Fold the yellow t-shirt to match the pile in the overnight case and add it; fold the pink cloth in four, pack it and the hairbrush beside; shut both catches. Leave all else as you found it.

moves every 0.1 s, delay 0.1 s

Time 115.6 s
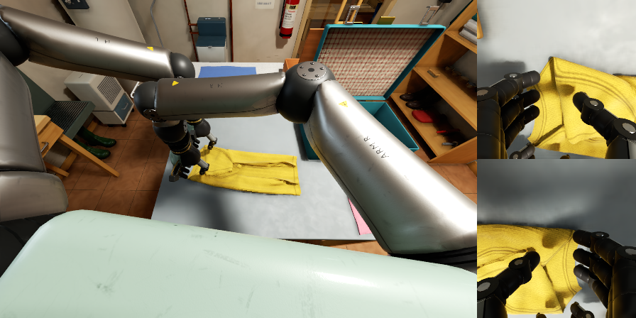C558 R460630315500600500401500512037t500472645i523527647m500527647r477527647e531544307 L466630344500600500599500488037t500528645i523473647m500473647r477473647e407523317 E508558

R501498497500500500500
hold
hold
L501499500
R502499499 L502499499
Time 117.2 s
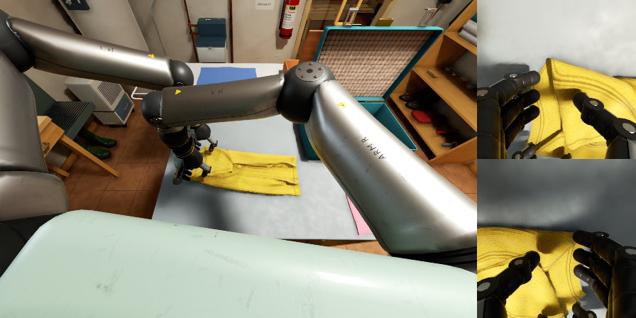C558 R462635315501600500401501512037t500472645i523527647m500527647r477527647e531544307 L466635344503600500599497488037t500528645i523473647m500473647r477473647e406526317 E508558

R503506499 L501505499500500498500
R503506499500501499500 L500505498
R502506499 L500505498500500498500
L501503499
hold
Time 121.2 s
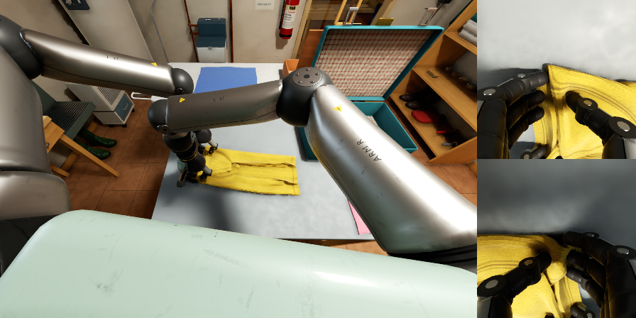C558 R463640315501600500401501513015t500486642i523516645m500518645r477516646e531547308 L467640345506600500599494488021t500519644i523482646m500480646r477480645e405530318 E508558

R502502499t500498501m500499500r500501500 L501502499500500500500t500496499
Ri500501501m500499501 Lt500496499i500502500m500502500r500502500
R503502499t500497502i500502501m500500501r500502501 Li500502500m500502500
Rt500496502r500501501 L502502498t500496499i500503499m500503500r500503500
R503502499t500499501i500499500m500501500
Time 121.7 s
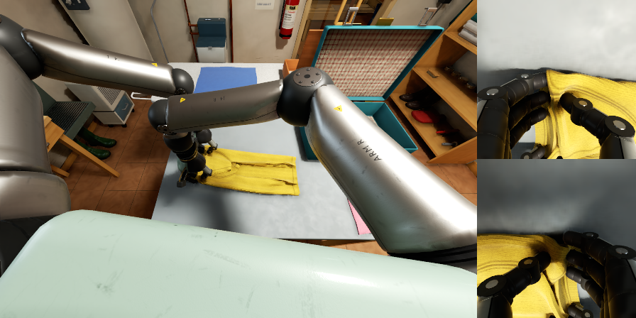C558 R463640315501600500401501513016t500484643i523517646m500518646r477517646e531547308 L467640345506600499599494488011t500513642i523486645m500483645r477483645e405530318 E508558

Rt500504499i500497499m500498500r500497499 Lm500502500
Rt500507498i500495499m500496500r500496499 Lt500498500i500501500
Rr500495499 L501502499t500497500i500502500m500502500r500502501
Rt500506498m500496499
R503502499t500505498i500497499m500496499r500497499 L502502499t500497499i500502500m500502500
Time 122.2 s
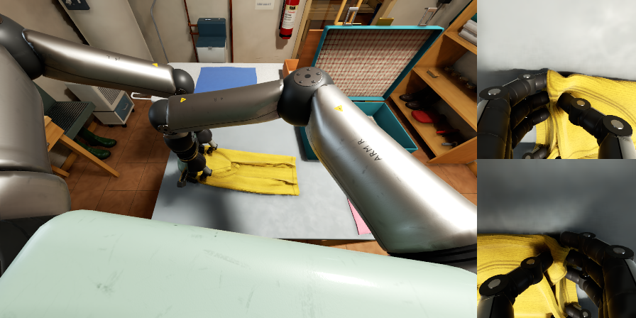C558 R463640315501600500401501513011t500488642i523513645m500517646r477513645e531547308 L467640345506600499599494488006t500510642i523488645m500486645r477486645e405530319 E508558

Lt500497499i500503500m500502500r500502500
Rm500496500 Lt500497499m500503500
Rt500503500r500499500 Lt500497499
R503502499i500499500 L502502499
Rr500499500 Lt500497500i500502500r500502501
R503502499t500503499i500498500m500495499r500498500 L502502499
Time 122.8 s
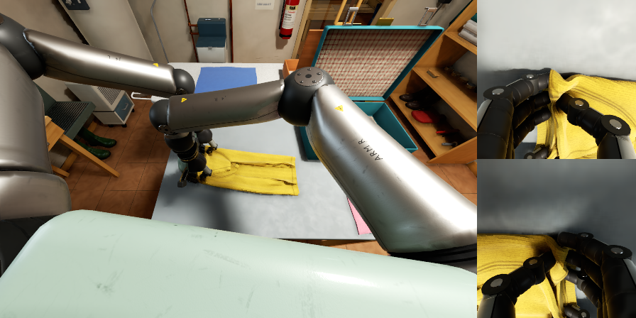C558 R463640315501600500401501513008t500491642i523510645m500516645r477511645e532547308 L468640345506600499599494488003t500509641i523491645m500487645r477487644e406530319 E508558

R503502499t500503499 Lt500497499r500502500
R503502499 L502502499t500496499m500504500r500502500
R503502499t500503499 Li500502500r500502500
Ri500499500r500499500 Li500502499m500504499
R503502499t500503499 Lt500496499i500503499m500504499r500502500
Rm500495499 Lt500495498
Rt500503499r500499500
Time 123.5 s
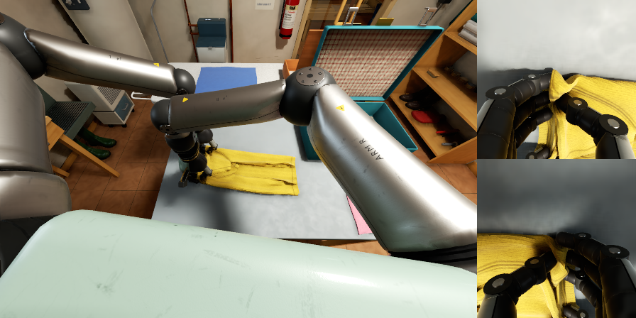C558 R464640315501600500401501513006t500492642i523508645m500516645r477509645e533547308 L468640345506600499599494488002t500508642i523493645m500488646r477490645e406530319 E508558

Ri500499500 Lr500502500
hold
Rt500503499m500494499 Lm500505499
hold
hold
Rr500499499
Ri500499500
Rr500499500
hold
hold
Rr500499500
Rt500504499
hold
hold
Ri500499500r500499500
hold
hold
Rm500493499r500498499
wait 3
Ri500499500
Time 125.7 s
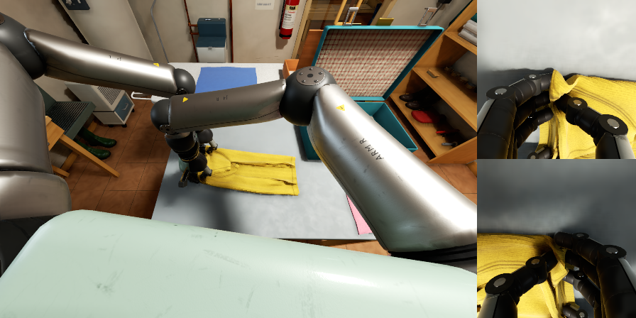C558 R464640315501600500401501513004t500493642i523506645m500515646r477507645e533547308 L468640345506600499599494488002t500508642i523493645m500488646r477490645e406530319 E508558

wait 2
R503500499t500504499 L502499499
R504497499e502493501 L503496499500500501500
R504492499500499500500e503483500 L503491498500500502500
R505487498t500505498i500499500r500498500e502480499 L504486498501500503500i500502500
R506483497m500494499e504478499 L506483498501500503500r500501500
R508482497500500501500e508480500 L507482498500500503500
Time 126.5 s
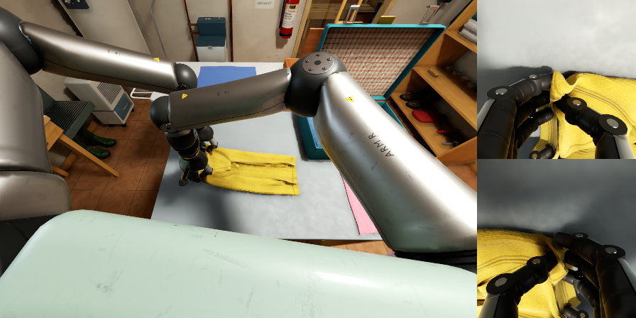C558 R465636315501600500401501512002t500493642i523506645m500513646r477507645e534540307 L469636344503600500599497488001t500507642i523494645m500488646r477491645e408527318 E508558

R510482498t500505498i500498499e510481500 L508482498t500495498
R511483499m500493498e510480499 L510483498500500501500m500506498
R511484498r500498500e510482499 L512484498
R513484497i500499500 L513484497r500501499
R514484497 L513485497
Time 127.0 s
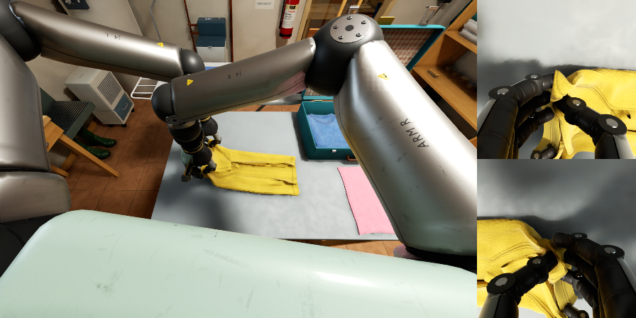C558 R470627314500600500401500512001t500494643i523505644m500513647r477506645e539529307 L474627344501600500599499488001t500506642i523495645m500487646r477492645e412522319 E508558

R514486497 L514486497
R515487497t500506498i500499500e512486498 L515487497
R515488497e511480496 L515488497
R516489496e513484497 L516488497i500501499
R516490496i500498499 L517489497
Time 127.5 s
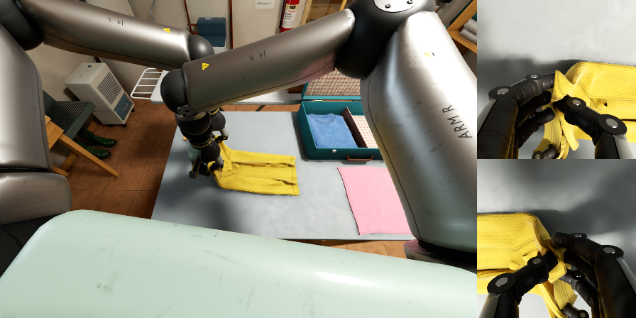C558 R478620313500600500401500512001t500494643i523505645m500513647r477505645e546521307 L481620342501600500599499488001t500506642i523495645m500487646r477493644e417518319 E508558

R516491497m500492497r500498499 L516492497
R515492497t500506497 L515493497i500501500
R512495497 L511494497
R508496498 L507496498
L504498499
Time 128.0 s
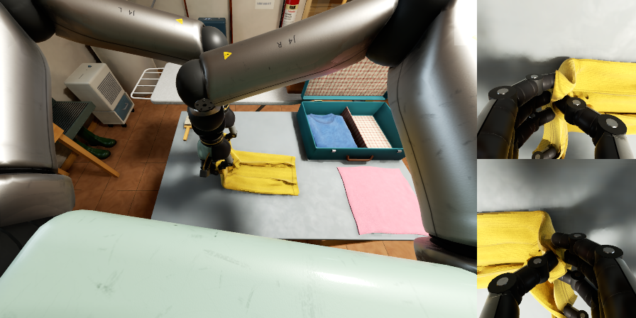C558 R485616312500600500401500512001t500494643i523504645m500513647r477504645e554518306 L488616341501600500599499488001t500506642i523495645m500487646r477493644e423516320 E508558

hold
hold
hold
hold
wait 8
B500496500
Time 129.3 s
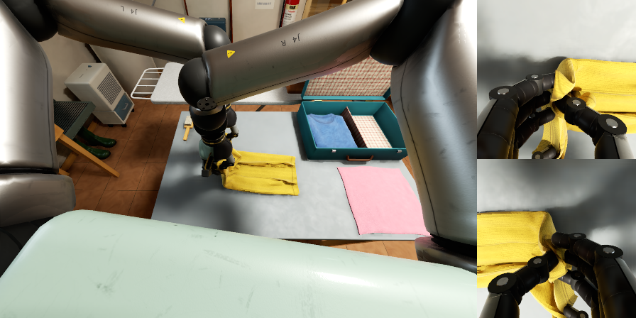C558 R486615312500600500401500512001t500494643i523504645m500513647r477504645e555517306 L489615341501600500599499488001t500506642i523495645m500487646r477493644e424516320 E508558

B501486500
B501471500
B501457501
B501447501
B502442500
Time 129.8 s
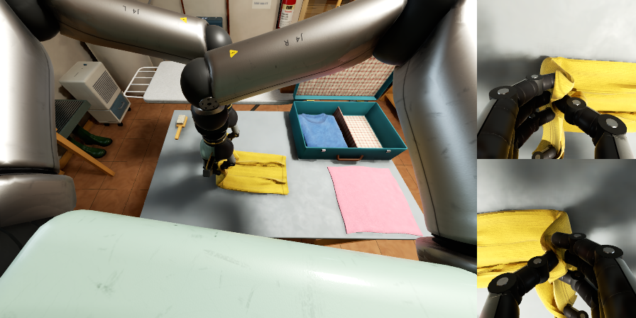C558 R487615312501600500401501512001t500494643i523504645m500513647r477504645e554517306 L491615341501600499599499488001t500506642i523495645m500487646r477493644e423516321 E508558

B502444500
B502450500
L496499499500500500500 B501462501
Ri500499500 B501475500
B500489500
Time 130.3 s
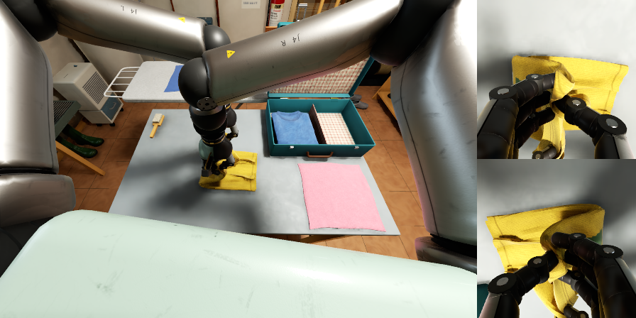C558 R485615312500600500401500512001t500494643i523504645m500513647r477504645e552517307 L489615341500600500599500488001t500506642i523495645m500487646r477493644e421516321 E508558

hold
L497500500
hold
hold
hold
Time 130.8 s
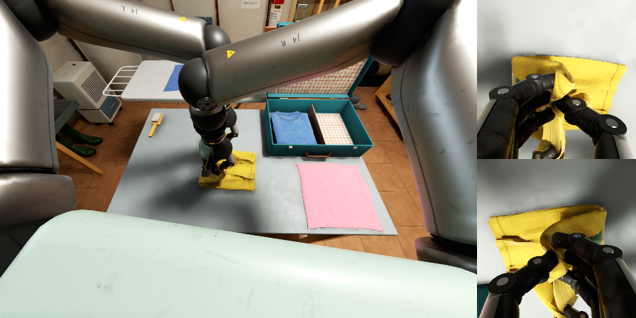C558 R486615312500600500401500512001t500494643i523504645m500513647r477504645e555517306 L489615341501600500599499488001t500506642i523495645m500487646r477493644e424516320 E508558

hold
hold
hold
hold
hold
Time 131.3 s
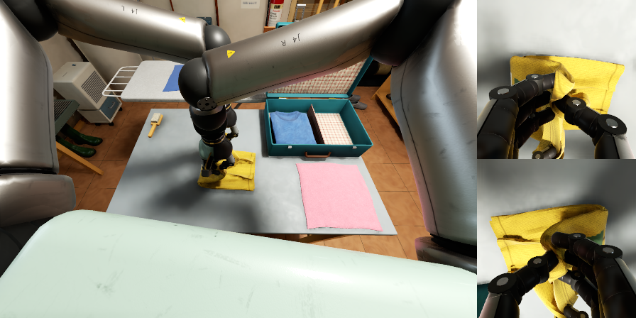C558 R486615312500600500401500512001t500494643i523504645m500513647r477504645e555517306 L489615341500600500599500488001t500506642i523495645m500487646r477493644e424516320 E508558

hold
R502500499501500501500 L502500499500500501500
R503501498502500503500 L503501499500500503500
R505502498503501504500 L505501498500500504500
R506502497504501506500 L506502498500500505500
R506503497504500507500 L507504498500500507500
